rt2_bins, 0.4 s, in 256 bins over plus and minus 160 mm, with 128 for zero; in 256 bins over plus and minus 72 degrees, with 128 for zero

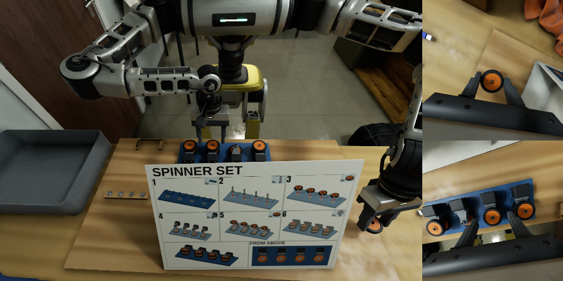R 305 -63 99, 15 0 -99, 2 -100 0, 64. L 547 353 73, 30 6 -95, 20 -98 0, 49. Base. Camera 701 -24 593, -62 -6 -78, -5 100 -4

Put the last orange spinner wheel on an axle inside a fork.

0 149 102 138 124 131 156 107 56 90 141 128 128 126 164 128 128 128
